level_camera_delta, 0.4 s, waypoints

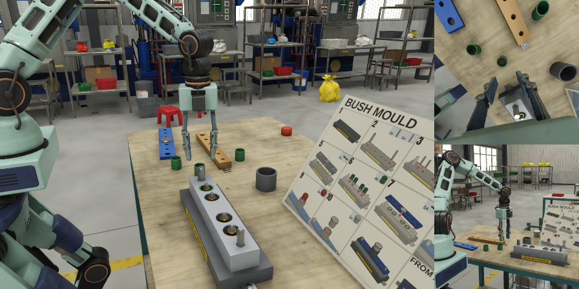R -49 336 772, 0 100 -1, 100 0 6, 52. Base. Camera 431, 0 38 93, 100 1 0

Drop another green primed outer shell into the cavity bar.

R494518539501500500500 B500500500
